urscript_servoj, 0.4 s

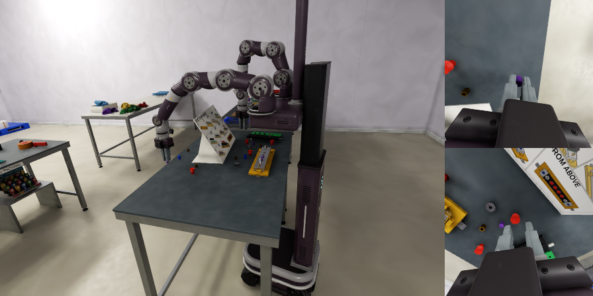R joints 1 19 50 107 -2 4 -69, 327 -192 122, 0 0 -100, 94 -34 0, 25. L joints 14 76 2 61 0 41 75, 569 318 73, 1 0 -100, 100 0 1, 12. Torso joints 866. Base. Camera -287 1172 569, 47 -81 -36, -88 -48 -7
servoj([0.0114, 0.3282, 0.8789, 1.8685, -0.0290, 0.0628, -1.2089]) # right
rq_move(187) # right
servoj([0.2499, 1.3241, 0.0326, 1.0632, 0.0057, 0.7127, 1.3150]) # left
rq_move(222) # left
set_torso([0.866])
set_base([0.000, 0.000, 0.0000])

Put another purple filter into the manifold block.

servoj([0.0116, 0.3279, 0.8787, 1.8690, -0.0278, 0.0624, -1.2102]) # right
servoj([0.2502, 1.3015, 0.0313, 1.0768, 0.0057, 0.7281, 1.3151]) # left
rq_move(255) # left
set_base([0.000, 0.000, -0.0006])
